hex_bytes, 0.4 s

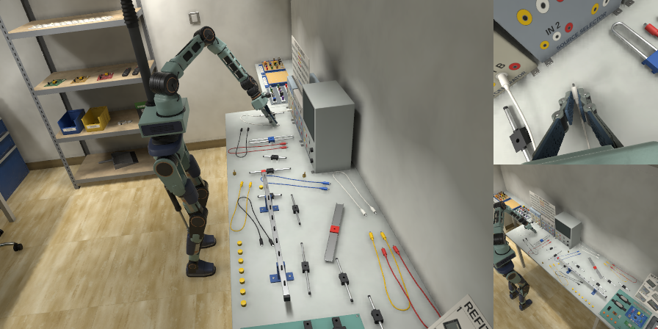R 62 971 1919, 47 87 -17, -34 0 -94, 12. Base. Camera 994, -6 55 84, 99 10 0

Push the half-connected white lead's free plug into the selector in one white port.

8187FF785800800800FF7800800800
